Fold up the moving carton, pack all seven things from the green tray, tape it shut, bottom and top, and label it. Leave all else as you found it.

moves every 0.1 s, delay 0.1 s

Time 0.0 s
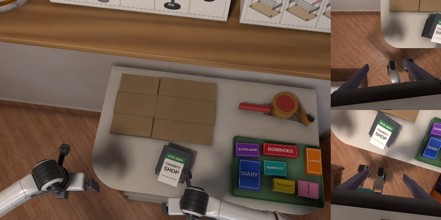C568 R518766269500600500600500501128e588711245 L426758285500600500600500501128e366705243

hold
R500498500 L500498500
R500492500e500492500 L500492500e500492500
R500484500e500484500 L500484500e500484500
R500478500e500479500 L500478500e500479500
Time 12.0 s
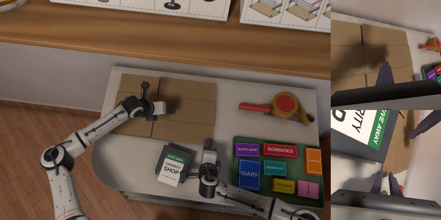C568 R542801336510567573509426566022e599732254 L506798371551582527586450488000e413742305

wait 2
R500507500 L499509499
R500513501 L499517498
R500512503500499500500 L499517498
R500506504 L500511500
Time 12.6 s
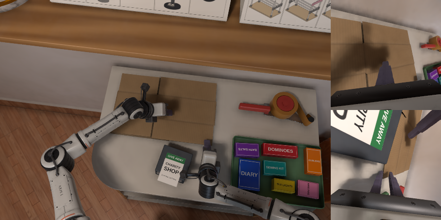C568 R542804337510567573509426567022e598734254 L506801370551582526586451488000e413743305

R501502504 L500509500
R501501506 L500507500
R501501506 L500507500
R501501506
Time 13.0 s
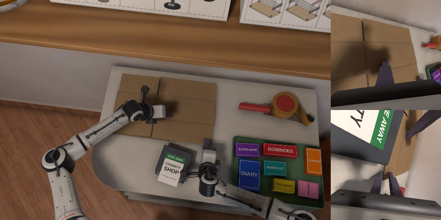C568 R543805339510567574508426566022e598734255 L506804370551582527586450488000e413745304

R501500505
hold
R500497503
R500494502
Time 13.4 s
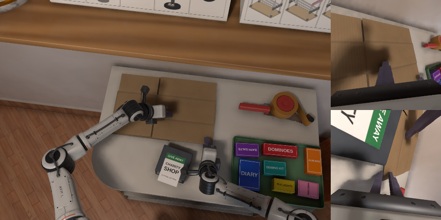C568 R543805340509567573509426567022e597734255 L506804370551581527586450488000e413745304

R500491502
R500489502
R500486503
R500484505498500500500
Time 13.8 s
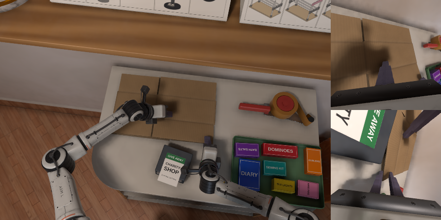C568 R543802340510567573508426567022e598733255 L506804370551581527586450488000e413745304

R499482509495500501500e498481505
R497479513494500501500
R492478516492500501500 L499506497
R487480520491500502500
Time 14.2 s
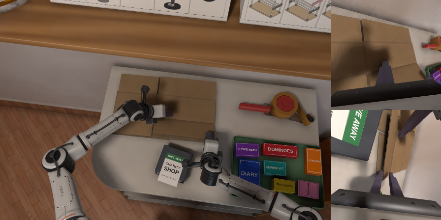C568 R543795343510572569509431572023e597726257 L506804371551581528586450488000e413745304

R482482523491500502500
R478486523492500502500
R476490521
R477494517
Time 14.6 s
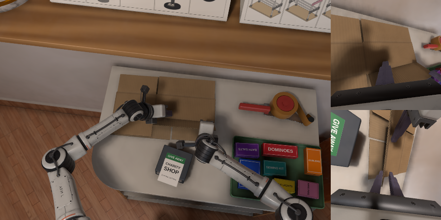C568 R537788352509582557510442581023e586721263 L506804371551581528586450488000e413745304

R480500510
R485508504
R492516502
R497522503
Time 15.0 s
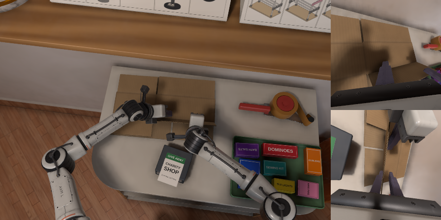C568 R529788356508582557511443581022e577722266 L506804371551581528586450488000e413745304

R500524507
R501521509500500500478e491509501
R501516506
R500510503
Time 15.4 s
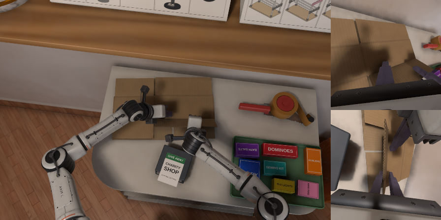C568 R528796358508582557511443581022e574726266 L506804371551581528586450488000e413745304

R500507500
R500505498
R500505496
R500505496
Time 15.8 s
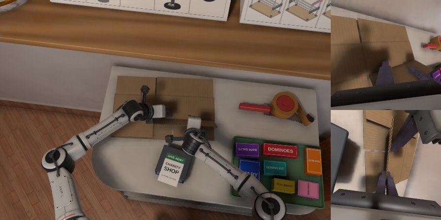C568 R528799359508581558509441580004e573728266 L506804371551581528586450488000e413745304

R500505496
hold
hold
L490484486498502503536
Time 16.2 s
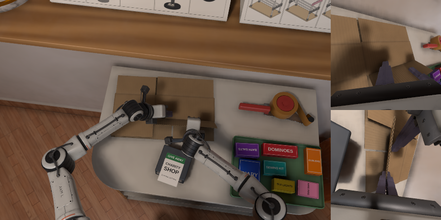C568 R528799358509580559508440580003e574727266 L506804370552581527586450488000e413745304

L480461471498505506500e477476497
L471448456499509509500e469468493
R500501497 L465450442497513512500e467467488
R501481497496501500500 L462451435497514514500
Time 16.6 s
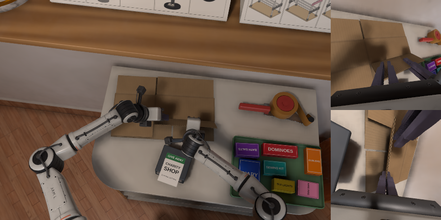C568 R528799358509580559508440580003e574728266 L498791359547585523588456482023e404737302

R506457500497502496500 L460452432496515515500
R500439495498500497500 L461450434497515514500
R497432488 L460450435497514514500
R496427480500501500500e510456495 L461449436496514514500
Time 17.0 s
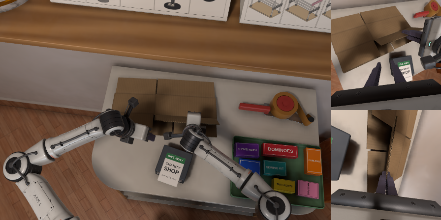C568 R528783357511582556506443582003e574719267 L482769332532594512590474464036e393725296

R494426472498503500500e504453494 L463448439496515514500
R494428464489510502500e487456496 L468450451497514513500
R493434458480517504500e471461497 L476455464497512512500e512477509
R490448454478521506500e465469498 L485464477497508509500e511473507
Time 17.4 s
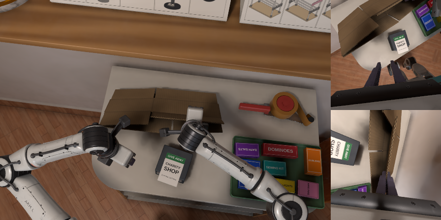C568 R526751345515586549512449585003e575700265 L467747307515599505584489447036e391716294

R489463452479524507500e469474495 L491471486498505506500e505471501
R490475452483528508500e481474492 L494474492499505505500e502469496
R490483454488531508500e493474489 L495475494499505504500e502467493
R491490457493532506500e504477489 L498474496499504504500e503466491
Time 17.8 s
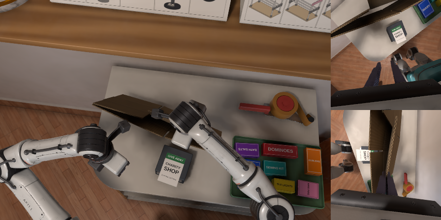C568 R522734324517598515547479586003e562687263 L462734300505600502579497439036e393704295

R491495459496533505500e509478488 L499476498499504504500e504467491
R491495462496535506500e514483489 L499485499e503479494
R490493464495536509500e519490492 L499495500
R489492468495536512500e527493491
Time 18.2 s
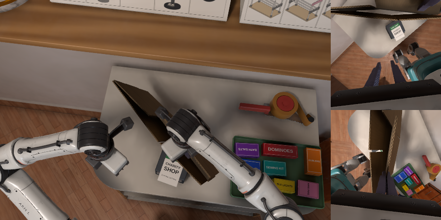C568 R518730306512599499584491553003e565678258 L461724298500600500576500435036e394691291

R489492472497535513500
R490492476499534515500
R490493480500534516500
R492495485501532515500
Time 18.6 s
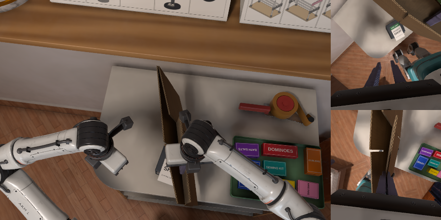C568 R513727294490599494599510503003e578675253 L461724299500600500576500435036e394691291

R493497490503530514500
R494498493505528513500
R496499496505525512500
R497501499505521510500
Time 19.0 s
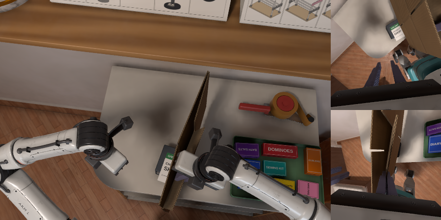C568 R510725289469595508586532460003e594675244 L461724299500600500576500435036e394692291

R498501501505517507500 L500500500
R500500501503511503500
R500500500501504501500
hold
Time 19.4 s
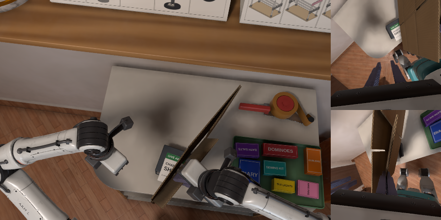C568 R509726288462590522569543442003e600673238 L461724299500600500576500435036e394691291

R500500501501500500500
hold
hold
hold
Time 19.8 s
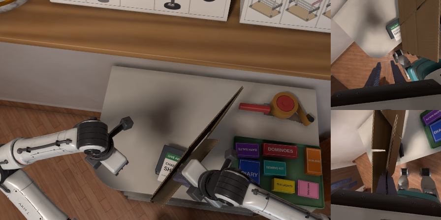C568 R509726288462590523568544441003e600673238 L461724299500600500576500435036e394691291

B501500507
B503500519
B505500533
B508500545
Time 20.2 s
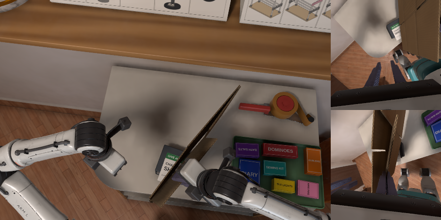C568 R507726289461590522570544443003e600673241 L459724298500600500578500437036e392691289

L499500500 B510501556
B511501564
R499500500 B512501570
L499500499 B512501573
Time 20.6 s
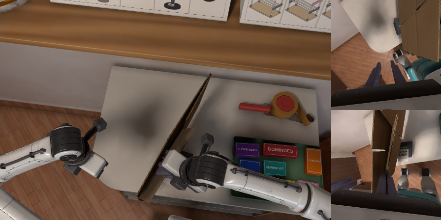C568 R494726294458590515578544455003e593673261 L445724295500600500587500450036e381692275

B512501574
B512501572
B512500567
R500499500501500500500 B510500559
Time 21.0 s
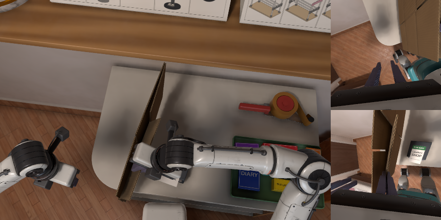C568 R475726296456590506586544474003e580673286 L427724286500600500596500471036e369692253

L501500500 B508500550
B507501539
R501500500 B505500526
R501500501 L501500501 B502500513
